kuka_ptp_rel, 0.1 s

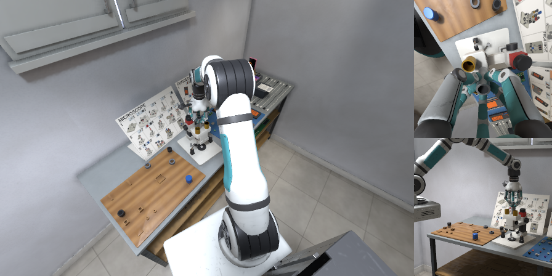R joints 15 37 85 2 58 40, 648 -150 255, 1 2 -100, 57 -82 -1, 20, tips 0 -18 146, 17 -6 146, 10 15 146, -10 14 145, -17 -5 145. Torso joints 721. Base. Camera 11 149 904, 58 -31 -75, -48 -88 0

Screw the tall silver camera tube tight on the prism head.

PTP_REL {A1 0.03, A2 -0.03, A3 0.05, A4 -0.01, A5 -0.05, A6 11.06}
GRIP(4.7)
